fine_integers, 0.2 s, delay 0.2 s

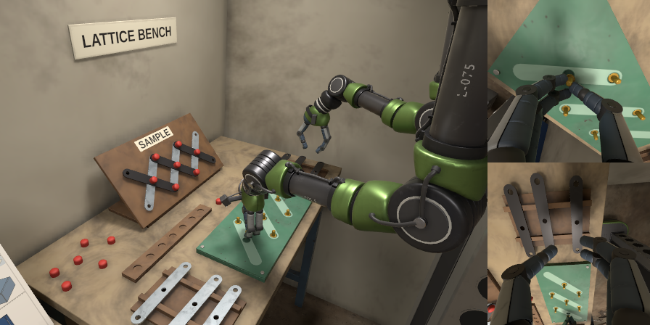R 371 -370 119, -1 0 -100, -100 -2 1, 34, tips 0 -26 145, 12 25 146, -12 25 146. L 399 72 36, 0 0 -100, 69 -73 0, 0, tips 0 9 144, 12 -10 147, -12 -2 144. Base. Camera 119 702 613, 39 -79 -47, -88 -46 5
37140,-37005,11864,22419,-21913,-107,3388,0,-2606,14518,1151,2493,14647,-1151,2492,14647,39869,7175,3553,-29183,-11601,75,0,0,874,14415,1151,-975,14671,-1152,-237,14409,0,0,0

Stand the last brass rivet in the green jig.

37146,-37003,11862,22411,-21904,-97,3429,0,-2633,14524,1152,2466,14613,-1151,2466,14613,39850,7567,2333,-29183,-11605,78,0,0,309,14195,1151,-41,14284,-1152,-182,14348,-1,-15,-3
